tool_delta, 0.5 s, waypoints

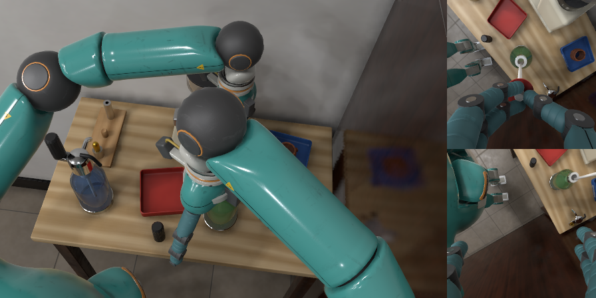R 4 613 264, 0 100 -1, 58 1 82, 126, tips 0 -75 146, 12 74 147, -12 74 147. L 45 727 488, 0 100 0, 73 0 68, 0, tips 0 10 144, 12 -5 146, -12 -2 145. Base. Camera 1142, 4 85 53, 100 -4 0

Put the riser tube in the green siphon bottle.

R500500500t500500500i500500500m500500500 L504500636500501500500t500492497i500507496m500504498 B500500500
